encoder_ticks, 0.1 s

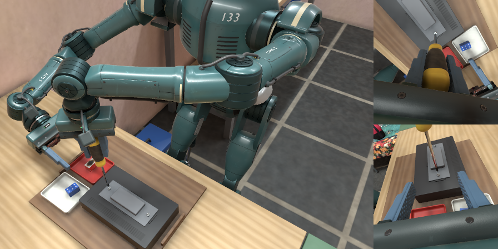R joints 50 42 -50 73 -54 72 -81, 530 -145 135, 0 93 -37, 100 0 -1, 66. L joints 100 -2 -95 57 -79 91 98, 530 -46 222, 1 0 -100, 64 -77 0, 29. Torso joints 388. Base. Camera 781 375 773, -58 -39 -72, -56 83 0
2617,2525,1481,2873,1437,2868,1126,66,3191,2026,972,2693,1149,3089,3164,29,388,0,0,2048

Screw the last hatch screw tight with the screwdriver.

2617,2525,1481,2874,1437,2868,1125,66,3194,2031,967,2704,1153,3084,3290,0,388,0,0,2048
